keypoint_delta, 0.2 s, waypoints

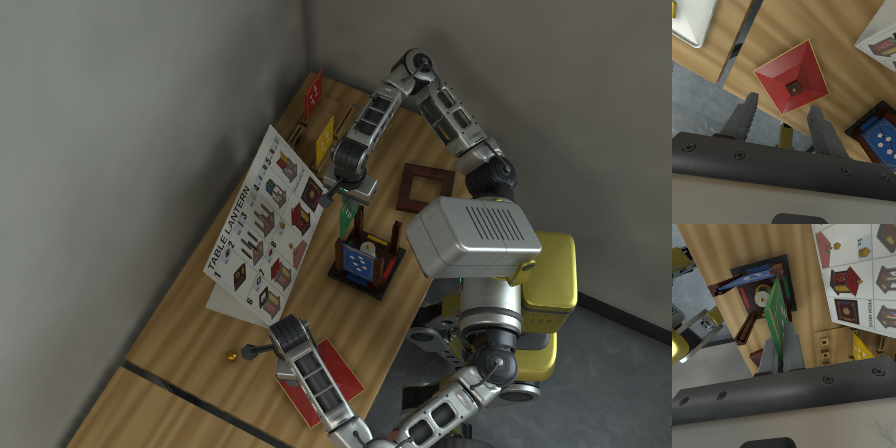R 15 1578 862, -1 100 0, -89 0 45, 2. L -106 1618 490, 0 100 0, 9 0 100, 60. Base. Camera 1856, -1 89 46, 100 1 0

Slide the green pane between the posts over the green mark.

R499508500498501502506501498 L500499499500501501500501501 B500500500
